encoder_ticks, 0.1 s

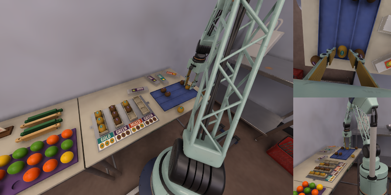R joints 50 33 112 0 35 41, 480 -537 911, 0 0 -100, 100 -1 0, 57. Torso joints 63. Base. Head -30 46. Camera 50 170 1493, 60 -35 -72, -50 -87 0
2616,2427,3320,2044,2444,2517,57,63,0,0,2048,1708,2572

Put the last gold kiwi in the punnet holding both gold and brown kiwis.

2616,2426,3320,2044,2444,2517,39,63,0,0,2048,1708,2572
